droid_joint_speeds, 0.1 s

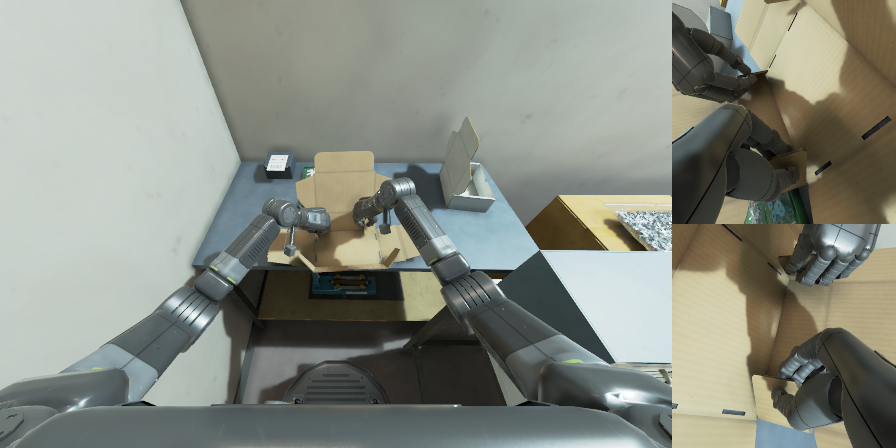R joints 41 11 -30 69 38 -73 -57, 577 -110 58, 23 -26 -94, 29 94 -19, 0, tips 17 44 121, 21 59 125, 4 57 124, -12 57 122, -27 59 109. L joints 36 15 -39 77 46 -58 -63, 558 63 47, 44 11 -89, -13 99 6, 0, tips 17 -39 125, 22 -52 126, 5 -51 124, -12 -51 121, -27 -52 109. Torso joints 396. Base. Head 0 50. Camera 69 1 664, 64 0 -77, 0 -100 0

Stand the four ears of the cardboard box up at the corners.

[-0.04, 0.15, 0.12, 0.07, 0.31, -0.06, -0.30, 1.00, 0.000, 0.011, 0.000, -0.002, -0.011, 0.001, 0.000, 0.000, 0.000, 0.000, 0.000, 0.000, 0.000, 0.000, 0.000, 0.05, -0.26, -0.13, -0.05, -0.86, -0.16, 0.79, 1.00, 0.000, 0.000, 0.000, 0.000, 0.000, 0.000, 0.000, 0.000, 0.000, 0.000, 0.000, 0.000, 0.000, 0.000, 0.000, 0.000, 0.000, 0.000, 0.00, 0.00, 0.00]
